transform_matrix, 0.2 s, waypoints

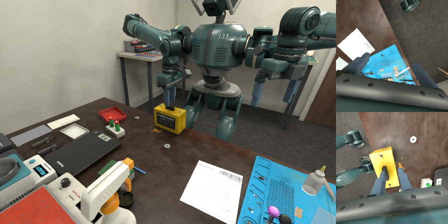R 443 -21 151, 1 0 -100, 100 0 1, 31. L 401 323 231, 0 -1 -100, -76 65 -1, 110. Base. Camera 950 316 436, -72 -49 -48, -57 82 0
right matrix: 0.000 1.000 0.011 0.443 1.000 0.000 -0.001 -0.021 -0.001 0.011 -1.000 0.151; gripper: 0.031
left matrix: -0.653 -0.757 0.002 0.401 -0.757 0.653 -0.006 0.323 0.003 -0.006 -1.000 0.231; gripper: 0.110
base: 0.000 0.000 0.000

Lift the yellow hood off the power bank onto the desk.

right matrix: 0.001 1.000 0.002 0.423 1.000 -0.001 -0.004 -0.032 -0.004 0.002 -1.000 0.156
left matrix: -0.653 -0.757 0.003 0.401 -0.757 0.653 -0.005 0.323 0.002 -0.005 -1.000 0.231
